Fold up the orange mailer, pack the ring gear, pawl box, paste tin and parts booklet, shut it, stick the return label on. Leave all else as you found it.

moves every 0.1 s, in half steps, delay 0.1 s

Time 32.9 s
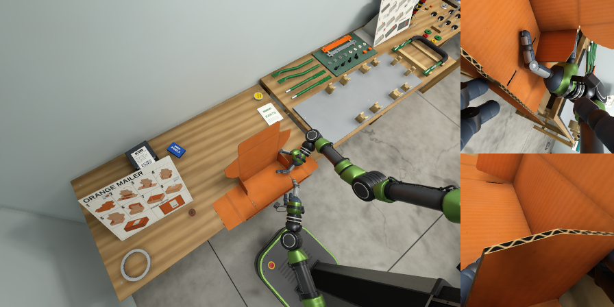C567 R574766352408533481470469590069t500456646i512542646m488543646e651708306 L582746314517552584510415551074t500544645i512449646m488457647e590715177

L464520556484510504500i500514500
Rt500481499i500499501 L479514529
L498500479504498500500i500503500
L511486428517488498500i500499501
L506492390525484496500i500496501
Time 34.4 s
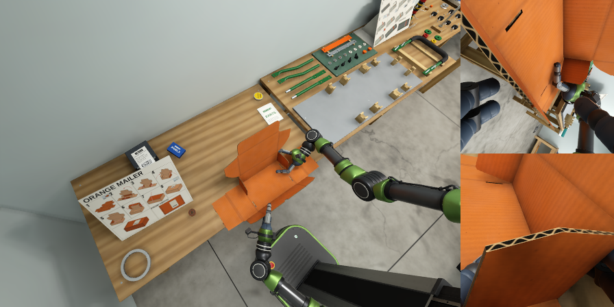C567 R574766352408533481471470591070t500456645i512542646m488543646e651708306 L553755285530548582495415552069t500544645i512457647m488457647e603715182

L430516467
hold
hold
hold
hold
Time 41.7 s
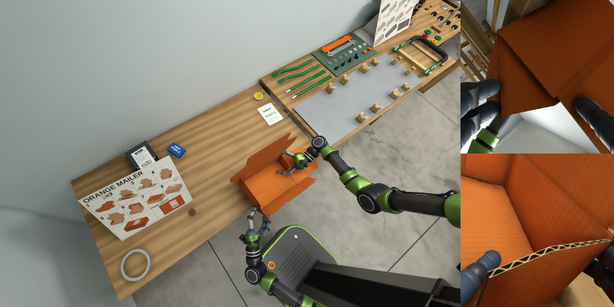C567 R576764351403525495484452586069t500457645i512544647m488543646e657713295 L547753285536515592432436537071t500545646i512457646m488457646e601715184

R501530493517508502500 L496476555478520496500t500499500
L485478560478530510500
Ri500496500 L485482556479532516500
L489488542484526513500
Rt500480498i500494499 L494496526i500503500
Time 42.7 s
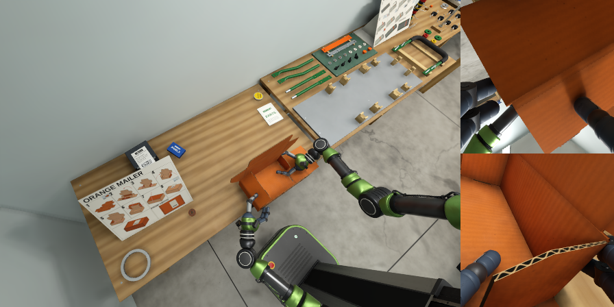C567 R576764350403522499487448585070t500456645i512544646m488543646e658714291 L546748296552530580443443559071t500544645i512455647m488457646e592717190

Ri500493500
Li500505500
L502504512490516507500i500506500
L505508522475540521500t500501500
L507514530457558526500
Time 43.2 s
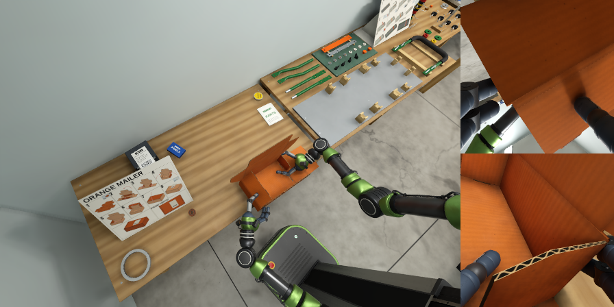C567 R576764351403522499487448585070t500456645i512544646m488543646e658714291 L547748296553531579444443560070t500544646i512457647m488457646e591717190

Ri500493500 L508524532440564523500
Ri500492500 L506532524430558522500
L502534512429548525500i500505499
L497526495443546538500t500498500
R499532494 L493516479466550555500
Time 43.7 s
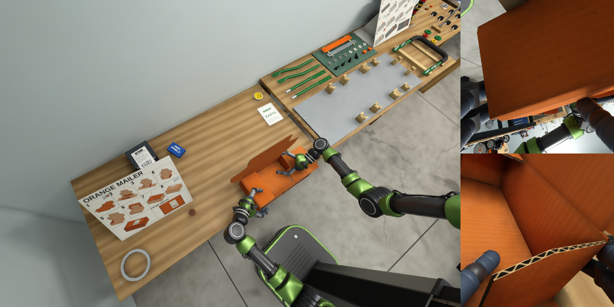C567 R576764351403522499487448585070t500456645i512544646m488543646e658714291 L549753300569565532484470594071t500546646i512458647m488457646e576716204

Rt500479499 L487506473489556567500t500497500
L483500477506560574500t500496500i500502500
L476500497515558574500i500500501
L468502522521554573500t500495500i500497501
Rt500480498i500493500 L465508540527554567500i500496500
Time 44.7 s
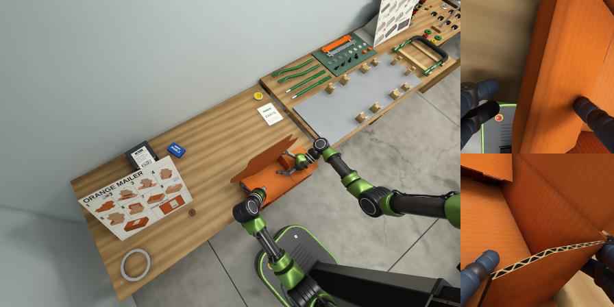C567 R576764351403522498487448585071t500455646i512543647m488543646e658714291 L539756305504597524577482561068t500543645i512457646m488457646e573714212

hold
L496506505
Rt500482498
Lt500500501
L496504502500498500500t500499500i500505500m500505500
L498508505503498505500t500499500
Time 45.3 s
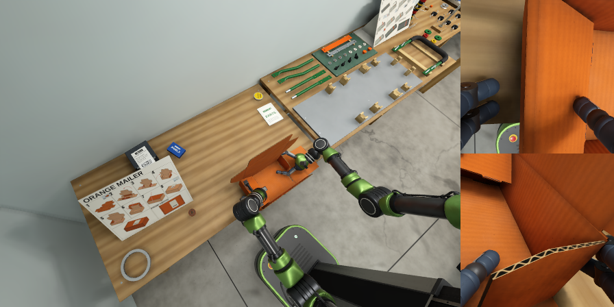C567 R576764351403522498487448585070t500455646i512543647m488543646e658714291 L539757307500596529585485550069t500543645i512457646m488457646e573714213

L499510507507496510500t500499500i500505500m500505500
L501514511509496513500t500499500i500505500m500505500
Rt500482498 L501514511510496515500t500500501i500505500m500505500
L501516511510496515500t500500501i500505500m500505500
L499514512510496515500t500499500i500505500m500505500
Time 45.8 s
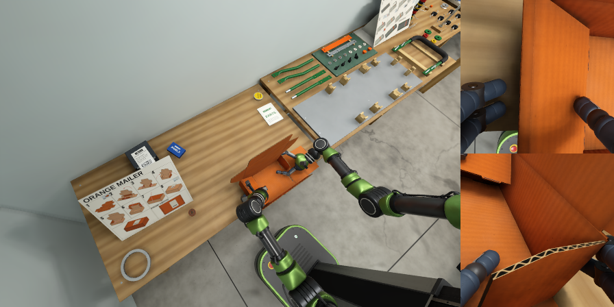C567 R576764351403522499487448585070t500455646i512543647m488543646e658714291 L539758309493594533585488551062t500543646i512464646m488464647e575715210

L499516510510494515500t500500499i500505500m500505500
L499516510511494517500i500505500m500505500
Rt500483498 L495516512510494518500i500505500m500505500
L494518510510494519500i500505500m500505500
L490518510509494520500i500505500m500505500
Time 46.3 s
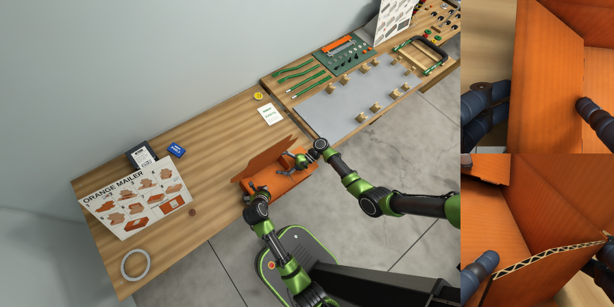C567 R576764351402522499487448585070t500455645i512543647m488543646e658714291 L539760311483590539585493553057t500545645i512470646m488470647e579716206

Rt500483499 L489518508509494520500t500492500i500504499m500504499
L489516508507494517500t500480498i500511497m500511497
L488514507504494516500t500469494i500519494m500519494
L489510506502492512500t500472493i500520493m500520493
L492508507499494512500t500477493i500525492m500525492
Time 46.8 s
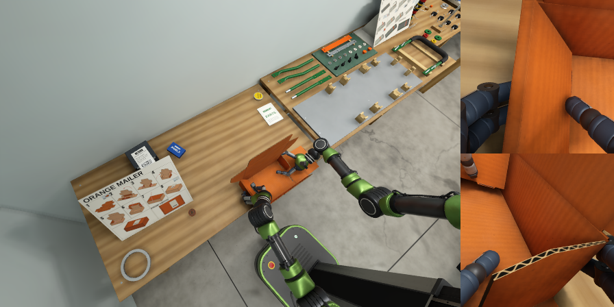C567 R576764351402522499487448585070t500456645i512544647m488543646e658714291 L537763312470585544583501556040t500535644i512477645m488477645e581716203

L493506508499494510500t500485495i500524492m500524492
Ri500491499 L494506510500496509500t500488496i500523492m500523492
L493506508m500521493
Rt500483500 L492508507502498504500t500489496i500520492
Ri500491500 L489510506503500501500
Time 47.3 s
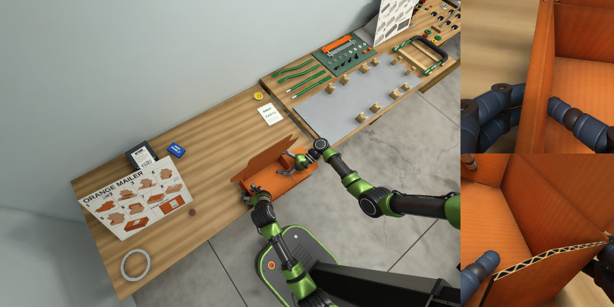C567 R576764351402522499487448585070t500456645i512544646m488543646e658714291 L534764312461582542580508560009t500516640i512489643m488489643e582717202

L489510506t500489496i500519492m500519492
Rt500482499
Ri500490500 Li500517493m500517493
Lt500487495
L495510507500500500500
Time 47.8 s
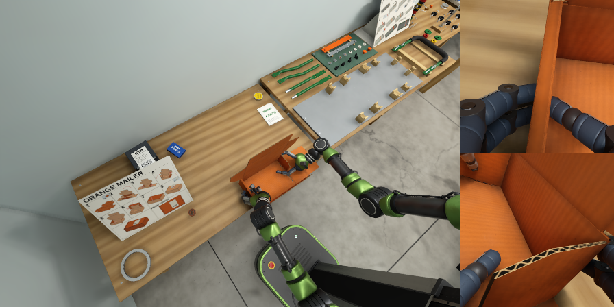C567 R576764351402522499487448585070t500456646i512544646m488543646e658714291 L533764311460581543580508560003t500515641i512495643m488494643e582717202

Ri500489500
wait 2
L495512507502502499500t500489496i500512494m500512495
L494514506506502499500t500494498i500509496m500509497
L494518506510502501500t500497500i500506497m500506498
L494524506515502506500t500499501i500506498
Ri500488500 L496530505515500508500t500500501i500505498m500505498
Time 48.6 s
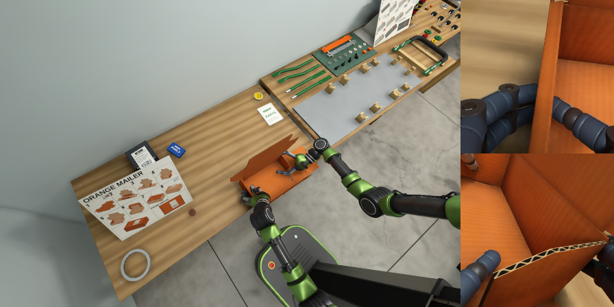C567 R576764351402522499487448585070t500456646i512544646m488543646e658714291 L533764311459579546580506560004t500516641i512495643m488494643e583717200

Rt500481498 L499528503516500509500t500497500i500506499m500506499
L500526500511500508500t500495499i500504500m500505500
Lt500496499
Rt500482498 Lt500496499
Li500505499
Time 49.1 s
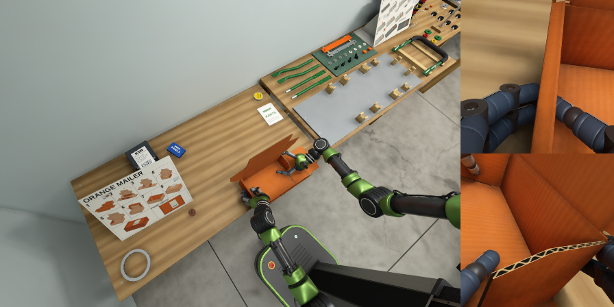C567 R576764351402522499488448585070t500456646i512543647m488543646e658714291 L532765312457575551580505560005t500517643i512495644m488495645e584717199

hold
hold
L500532500511502508500
L500536500
L500538500513502507500
Rt500483498
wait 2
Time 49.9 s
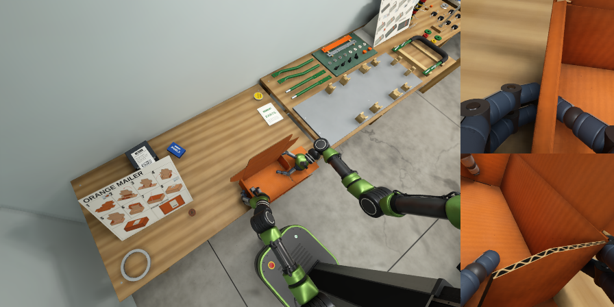C567 R576764351402522499488448585070t500456645i512543647m488543646e658714291 L532765312457575550579505561005t500518643i512496645m488495645e584717199

Rt500483499
hold
Lt500489496i500509496m500510496
Lt500480491i500516491m500517491
Lt500477489i500518490m500519490
Li500518490
hold
hold
Lt500483493i500514493m500515493
Lt500487495i500511495m500512495
Rt500484499 L500538500t500490497i500509496m500510496
L500542500t500492498i500507497m500508497
L500544500t500493498i500506497m500507497
L500546500t500494499i500505498m500506498
Rt500484500
Ri500488499 Lt500495499i500504498m500505498
hold
Ri500488499 Lt500496499
Li500504499
Lm500504498
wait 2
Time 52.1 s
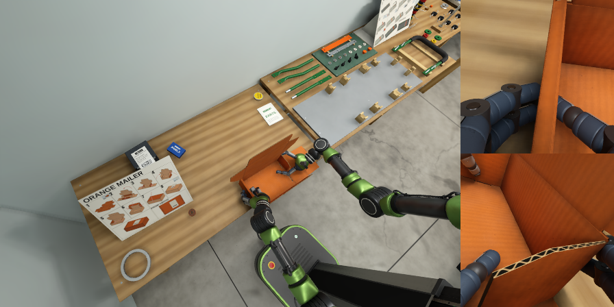C567 R576764351402522499488448585070t500456646i512543647m488543646e658714292 L532765312457575550579506560005t500518644i512496645m488495645e583717199

Rt500484498 L502538499
L504530498
R496534493509504495500 L504522498512504509500
R496534493506504494500 L503516496
R496534493505502493500 L503516496
R497534495502502492500
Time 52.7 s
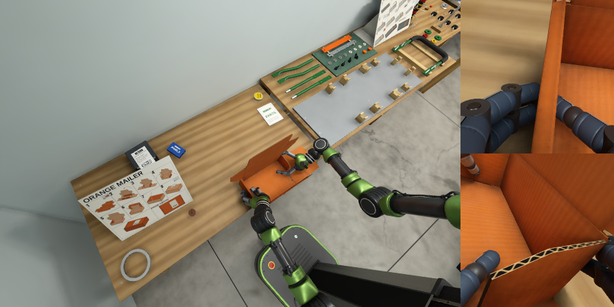C567 R576764351403522499488449585070t500456645i512543646m488543646e658714291 L532765312456575550580506560005t500518644i512495646m488495645e584717198

hold
hold
Ri500492500 L504522498
L504528498
Ri500493500 L502532499512502505500
R496532493i500493500 L502538499
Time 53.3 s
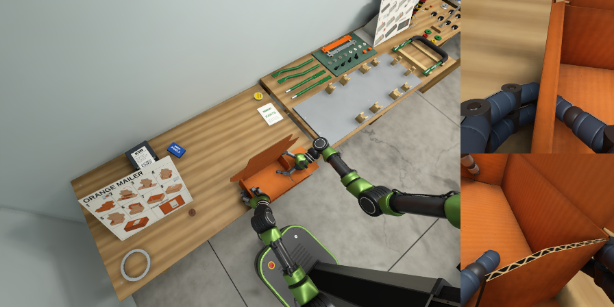C567 R576764351403524498487451586068t500456645i512541646m488543646e658714292 L532765312456574550580506560005t500518644i512495646m488495645e584717198

Ri500493500
Ri500494500
hold
Ri500494500
Ri500495500
Rt500483499
L502532499510504506500
Ri500495500 L502522499506504503500
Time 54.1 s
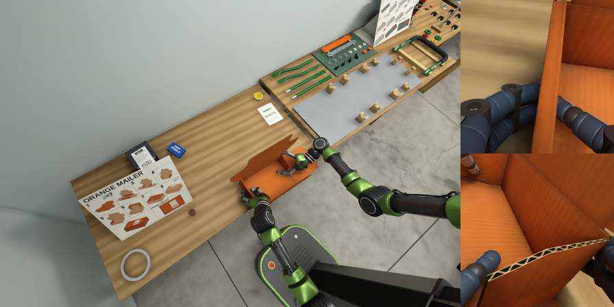C567 R576764351403524499487451586069t500456645i512542646m488543646e658714292 L532765312457575550579505561005t500518644i512495646m488495645e584717199

Ri500496500 L502512499503504501500
L502500499500504500500
L501496497499502498500
hold
Ri500497500
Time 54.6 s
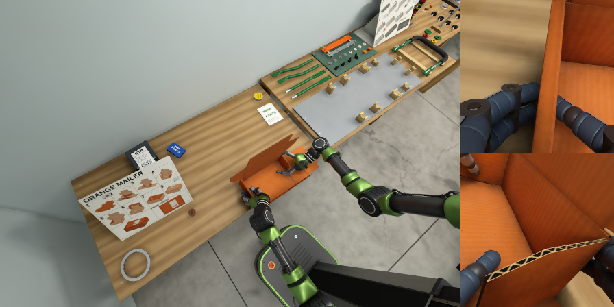C567 R576764351403524498486452586069t500456645i512542646m488543646e658714292 L532765312459577548580506559006t500518644i512495646m488495646e583717199

Rt500482499 L502498499t500495498i500505498m500506498
hold
hold
R497534495503502494500i500498500
R497534495500502491500
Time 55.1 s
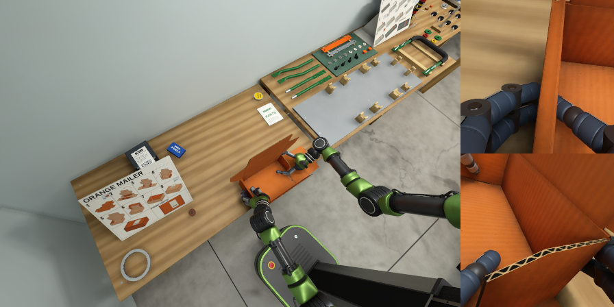C567 R576764351403524498486452586069t500456645i512542646m488543646e658714292 L532765311458577549580506559005t500518644i512495646m488495646e584717199

R497534495500502491500 L500500500500500500500
R497534495
R497532495506504494500t500481499i500500501
Ri500502500
Rt500480499
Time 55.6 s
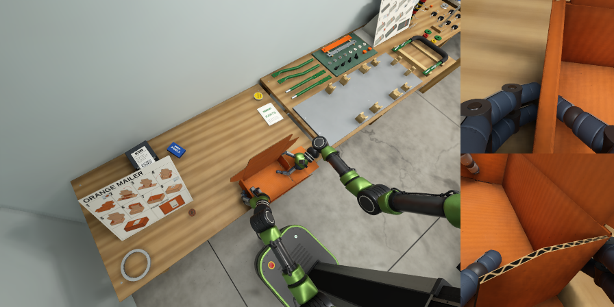C567 R576765351404527497485456588067t500457645i512541647m488543646e657713294 L532765311458576549580506560005t500518644i512496646m488495646e584717199

hold
R497532495510502497500i500501500 Lt500497499i500502499m500503499
R499530494513502500500 Lt500501500i500501500m500501500
Rt500479499 Lt500502500i500498500m500498500
R499530494513504500500 Lt500503500i500497500m500497500
hold
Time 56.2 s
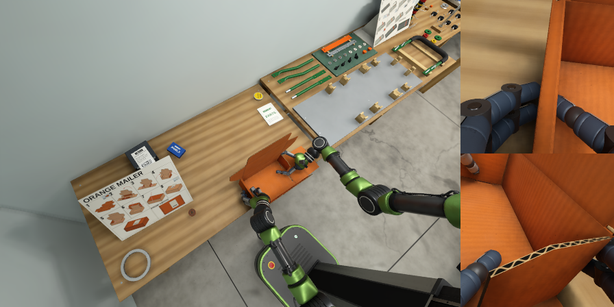C567 R576764351403526497485454588069t500457646i512544647m488543646e657713293 L532765311458576549580506559008t500520644i512495646m488494646e584717199

hold
Rt500479498 Lt500497500i500503499m500503499
R496532493i500498500 L498502501t500486495i500512495m500512495
Lt500476489i500519490m500519490
Lt500476488i500520489m500520489
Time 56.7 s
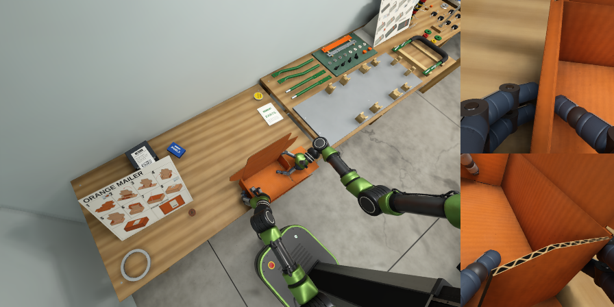C567 R576764351403525498486453587070t500457646i512544647m488543646e658714293 L532764311458576549580506559008t500520644i512495646m488495646e584717199

Rt500478498i500497500 Lt500478490i500520489m500520489
hold
hold
Ri500497500
hold
Ri500496500
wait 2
Lt500484494i500515493m500515493
Rt500477497 L501502502t500488496i500512494m500512494
Ri500496500 L499510503504500503500t500491497i500510495m500511495
L499520503507500505500t500492498i500510495m500510495
L499528503511502508500t500494498i500509496m500509496
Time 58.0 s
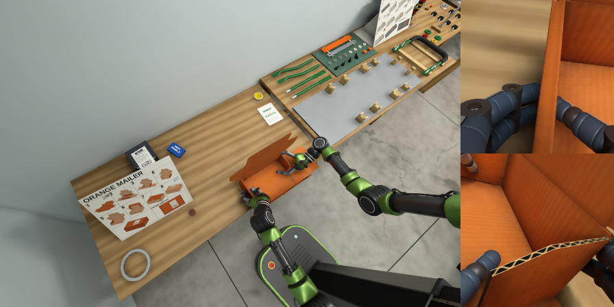C567 R576764351403525498486453587070t500456646i512544647m488543646e658714293 L532765311458576549580506560004t500517643i512496645m488496645e584717198

Ri500496500 L499536503511502508500t500495499i500508497m500508497
R496532493509502495500 Lt500494498i500506497m500507497
L499536503507500505500t500495498m500506497
Lt500495499m500506498
Li500506498
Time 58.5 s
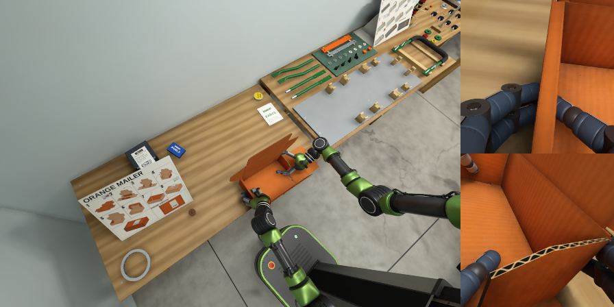C567 R576764351403525498486452587069t500456645i512543646m488543646e657713293 L532765311456573552580506560005t500517643i512496645m488495645e584717198

hold
hold
Lt500496499i500506498
Rt500476497
L498532501505502504500t500489496i500511495m500512495
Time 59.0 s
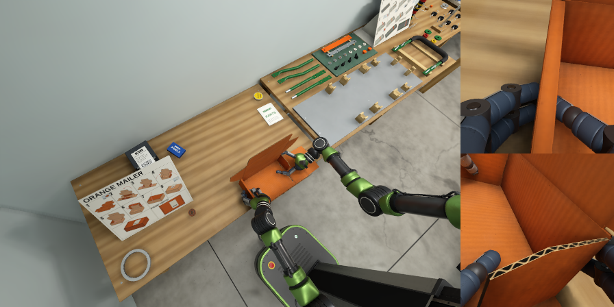C567 R576764351403525498486452587069t500456645i512543646m488543646e657714293 L532765311456574552580505560005t500517643i512495646m488495646e584717198

L496530502500502500500t500480490i500518490m500519490
R496524497 L496530502497502499500t500478489i500520489m500520489
R497510506 Lt500478489i500521489m500521489
R499500512495510491500
R507498517471526484500t500478498
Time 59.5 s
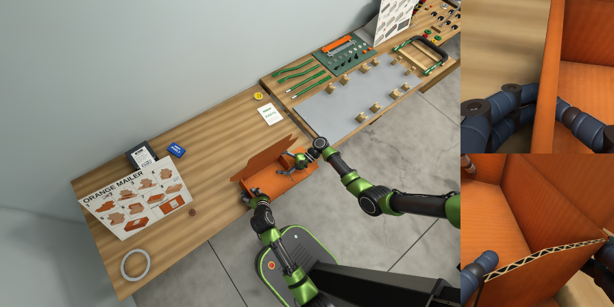C567 R576764352403526499486452587072t500453645i512541647m488543646e658714293 L532766311457575550580506560003t500516643i512496645m488496646e584717199

R515498515448540476500t500482498i500502500
R521498514433548473500t500491499
R530490502426548472500t500509501i500503500 L496528500500500500500
R548484479420546475500t500519502
R566476453418544478500t500518501
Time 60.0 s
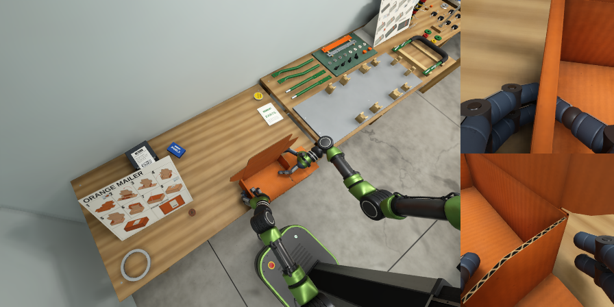C567 R580762354411544511508490599085t500440645i512542647m488543646e660715288 L532766311457575550580505560003t500516643i512496645m488496646e584717198

R580468434417544481500t500512500
R584466436414540485500
R577468458412536493500
R569472485410534498500
R564474504410534501500
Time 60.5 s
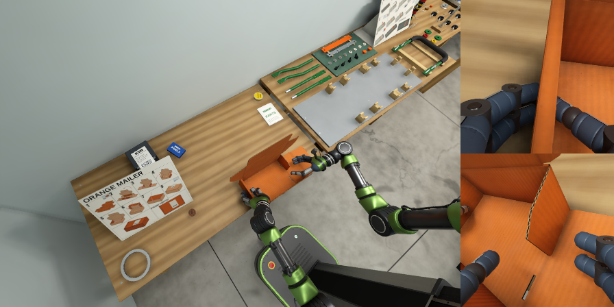C567 R596756344419559505537544582070t500456645i512543647m488543646e666717273 L532766311457575550580505560003t500516643i512496645m488496646e584717198

R562478510410534501500
R561480508410536501500
R557486501410536498500
R552492495411536496500
R550506475414538492500
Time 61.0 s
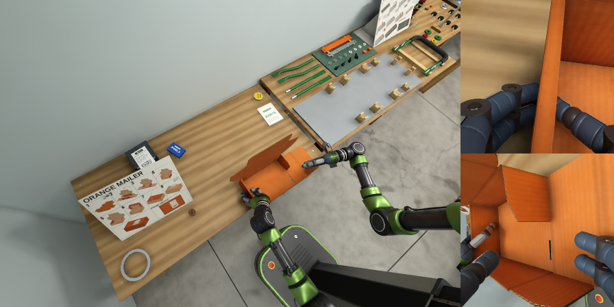C567 R608752344418557490550579535070t500456645i512543647m488543646e667717272 L532766311457575550580505560003t500516643i512496645m488496646e584717198

R550524446417540490500
R542532434433536491500
R523524451459524495500
hold
R500506496
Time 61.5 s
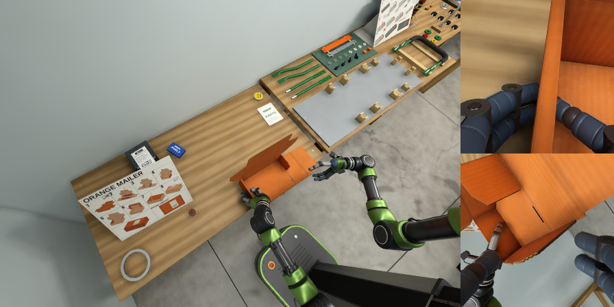C567 R618755335417553481556580477070t500456645i512543647m488543646e666717259 L532766311457575550580505560003t500516643i512496645m488496646e584717198

hold
hold
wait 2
R496504502
R493506504
hold
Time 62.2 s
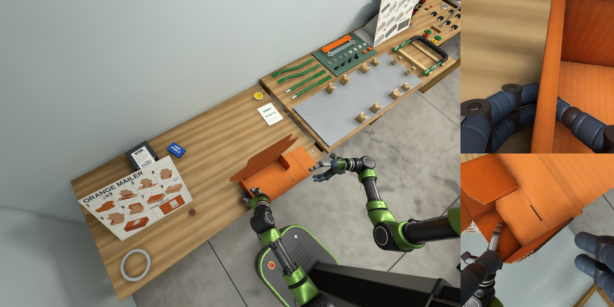C567 R618755334417552481556580476070t500456645i512543647m488543646e666716258 L532766311457575550580505560003t500516643i512496645m488496646e584717198

R496504505499500498500
hold
R497502504
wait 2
R462492500496510497500
R428482502494514494500
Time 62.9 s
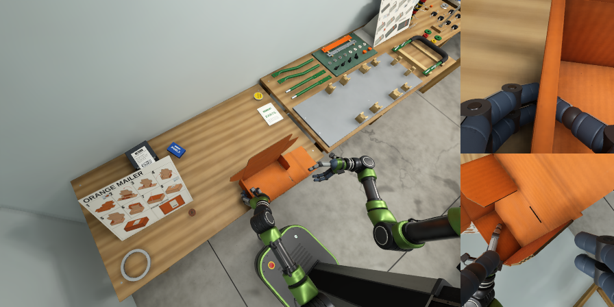C567 R618756335417553481556579476070t500456645i512543647m488543646e666716259 L532766311457575550580505560003t500516643i512496645m488496646e584717198

R402480521501494490500
R398484542514468488500
R391492546523452488500
R385496528523448488500 L498528501
R383498498520458487500i500498500
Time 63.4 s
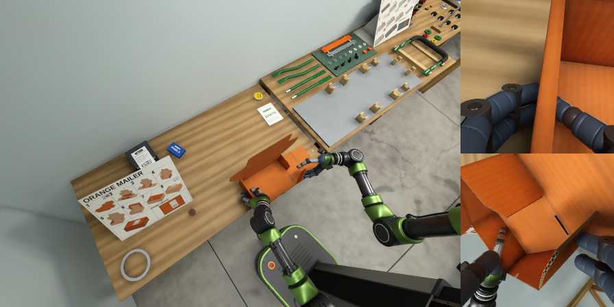C567 R602753339423559476563576485071t500456645i512545646m488543646e667717266 L532766311458575550580505560003t500516643i512496645m488496646e584717198

R388498470514468488500
R403502443507480487500i500498500
R422504426501486486500
R446506422499492485500
R465506428497494486500
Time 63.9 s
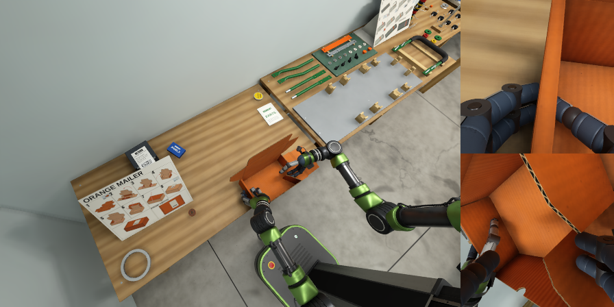C567 R582753334435568466570571506071t500456645i512543646m488544646e664717276 L532766311457575550580505560003t500516643i512496645m488496646e584717198

R482504450m500498500
R494502481
R505496527501502506500
R520488566502506512500
R550484580503514519500
